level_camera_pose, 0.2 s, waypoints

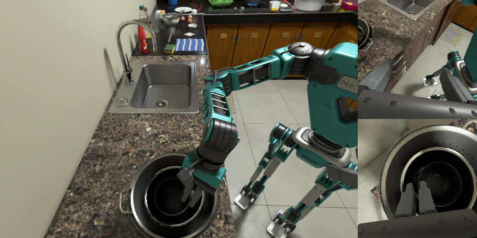R 16 495 192, -30 90 -30, -83 -10 55, 13. L 359 359 210, -36 63 69, 90 4 43, 94. Camera 639, -2 71 70, 100 3 0
R504624298470590470417490555013 L590590302464563569590504543094

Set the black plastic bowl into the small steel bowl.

R509615302467589468420492559053 L590590303
